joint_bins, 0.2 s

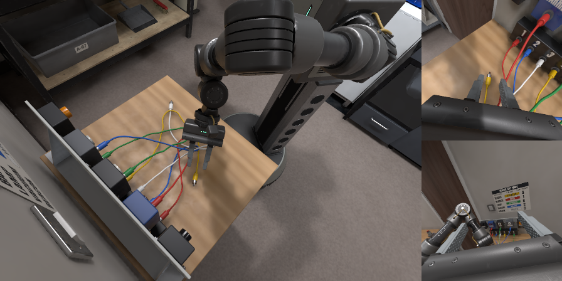R joints 115 40 -52 142 -61 -20 -23, 410 -43 544, 57 82 -7, 81 -58 -8, 110. L joints 112 15 -141 123 -79 -12 78, 481 351 82, 24 57 -78, 92 -39 0, 34. Torso joints 698. Base. Camera 592 605 699, -23 -45 -86, -96 23 14

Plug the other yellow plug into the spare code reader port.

128 128 128 128 128 128 128 255 125 127 127 128 128 126 130 79 128 128 128 128
